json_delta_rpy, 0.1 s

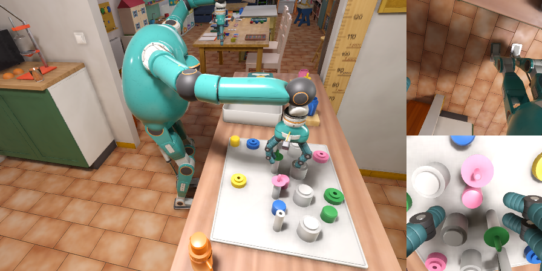R 447 -650 979, 1 0 -100, -89 46 -1, 57, tips 0 -38 145, 12 36 146, -12 36 146. L 329 330 1098, 0 -1 -100, 0 -100 1, 126, tips 0 75 145, 12 -74 147, -12 -74 147. Base. Camera 213 -1143 1475, -2 79 -61, 100 -2 -6

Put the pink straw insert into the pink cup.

{"right": {"position": {"x": -4.8, "y": -6.7, "z": -4.8}, "rotation": {"roll": 0.1, "pitch": 0.0, "yaw": 1.0}, "grip": 0.46}}
